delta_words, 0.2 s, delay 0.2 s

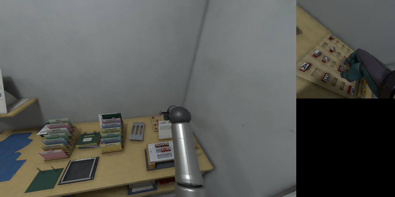R 178 735 723, 2 99 -10, -15 10 98, 13, tips 14 27 124, 15 67 126, 6 43 74, -10 40 66, -22 39 59. Base. Camera 784, 0 54 84, 100 0 0

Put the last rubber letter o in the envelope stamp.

R left 1 down 17 near 1 close 8t500505500i500494500m500500500r500500500l500500500 B500500500
